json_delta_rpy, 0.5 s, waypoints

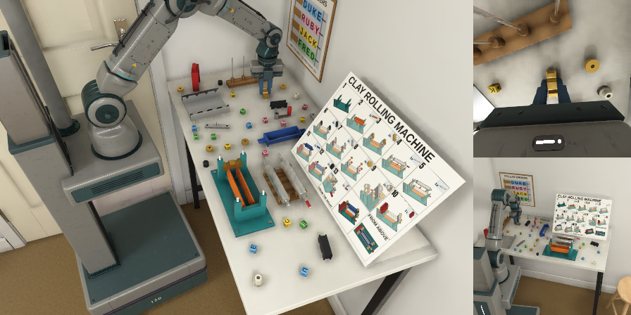R 626 6 19, 0 0 -100, 93 -38 0, 18. Camera 24 -932 796, 32 62 -72, 89 -46 0

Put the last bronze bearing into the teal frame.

{"arm": {"position": {"x": -1.9, "y": -4.1, "z": 29.2}, "rotation": {"roll": 0.0, "pitch": 0.0, "yaw": -1.5}, "grip": 0.00}}
